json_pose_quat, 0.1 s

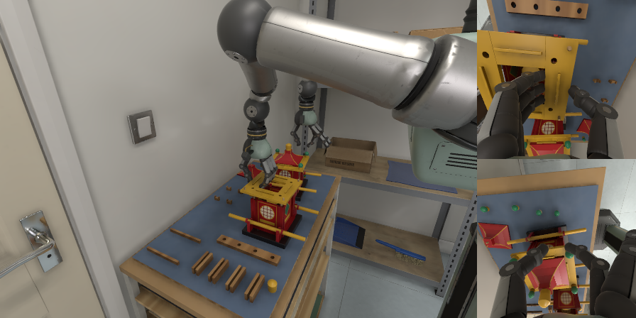R 471 -345 192, 1 0 -100, -100 0 -1, 26, tips 0 -23 145, 23 102 129, 0 21 147, -23 103 129. L 513 25 177, 0 0 -100, 100 -1 0, 35, tips 0 28 145, 23 -25 147, 0 -25 147, -23 -25 146. Base. Camera 188 670 556, 48 -79 -39, -86 -51 -5
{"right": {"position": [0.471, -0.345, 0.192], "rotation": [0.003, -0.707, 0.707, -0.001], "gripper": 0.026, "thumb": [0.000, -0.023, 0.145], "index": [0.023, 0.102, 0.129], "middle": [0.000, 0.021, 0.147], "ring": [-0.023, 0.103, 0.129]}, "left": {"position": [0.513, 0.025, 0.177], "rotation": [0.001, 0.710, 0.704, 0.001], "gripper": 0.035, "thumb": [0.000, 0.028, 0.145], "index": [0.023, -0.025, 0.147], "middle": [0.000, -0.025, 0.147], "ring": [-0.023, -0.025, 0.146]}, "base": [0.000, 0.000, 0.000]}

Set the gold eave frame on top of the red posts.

{"right": {"position": [0.472, -0.345, 0.192], "index": [0.023, 0.102, 0.130]}, "left": {"position": [0.511, 0.025, 0.169], "rotation": [0.000, 0.709, 0.705, -0.001], "gripper": 0.020, "thumb": [0.000, 0.006, 0.137], "index": [0.023, -0.012, 0.143], "middle": [0.000, -0.013, 0.144], "ring": [-0.023, -0.014, 0.144]}}
